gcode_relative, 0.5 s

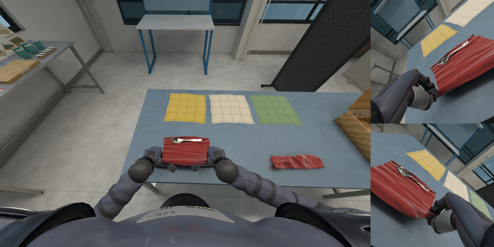R 339 -125 92, 0 0 -100, 100 -2 0, 0, tips 16 42 123, 21 55 125, 4 55 125, -12 51 122, -28 52 109. L 338 131 94, -1 0 -100, -100 2 1, 0, tips 15 -43 122, 21 -56 125, 4 -55 124, -13 -52 122, -28 -54 109. Base. Head 0 54. Camera 123 0 716, 58 0 -81, 0 -100 0

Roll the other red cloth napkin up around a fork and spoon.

T1 G91 G1 X54.0 Y-1.5 Z20.0 A0.1 B6.0 C0.0 S0.0
T2 G91 G1 X57.5 Y-2.0 Z18.6 A0.0 B5.6 C-0.1 S0.0
